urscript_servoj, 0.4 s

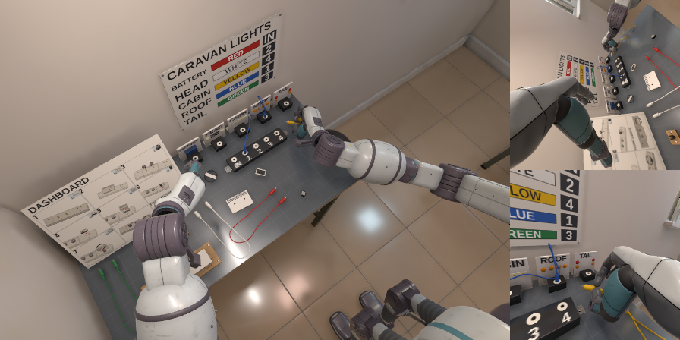R joints 57 16 -49 94 -21 -80 98, 842 -22 856, 53 14 -84, 68 -67 32, 0, tips 24 43 134, 27 68 136, 8 56 78. L joints 49 68 -7 108 81 -66 -56, 710 485 1123, 52 25 -82, -43 90 0, 119, tips 21 14 152, 30 -130 154, 6 -130 154. Torso joints 481. Base. Camera 366 461 1911, 34 -22 -92, -53 -85 0
servoj([0.9968, 0.2707, -0.8612, 1.6355, -0.3607, -1.3946, 1.7068]) # right
rq_move(255) # right
set_thumb([0.024, 0.043, 0.134]) # right
set_index([0.027, 0.068, 0.136]) # right
set_middle([0.008, 0.056, 0.078]) # right
servoj([0.8496, 1.1918, -0.1204, 1.8832, 1.4165, -1.1473, -0.9701]) # left
rq_move(0) # left
set_thumb([0.021, 0.014, 0.152]) # left
set_index([0.030, -0.130, 0.154]) # left
set_middle([0.006, -0.130, 0.154]) # left
set_torso([0.481])
set_base([0.000, 0.000, 0.0000])

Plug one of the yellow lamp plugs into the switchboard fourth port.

servoj([1.0816, 0.4028, -0.9849, 1.7175, -0.2973, -1.2309, 1.4264]) # right
rq_move(254) # right
set_thumb([0.026, 0.053, 0.129]) # right
set_index([0.029, 0.059, 0.131]) # right
set_middle([0.008, 0.055, 0.079]) # right
servoj([0.8487, 1.1912, -0.1216, 1.8827, 1.4153, -1.1470, -0.9701]) # left
set_thumb([0.021, 0.013, 0.152]) # left
set_base([0.000, 0.000, -0.0001])
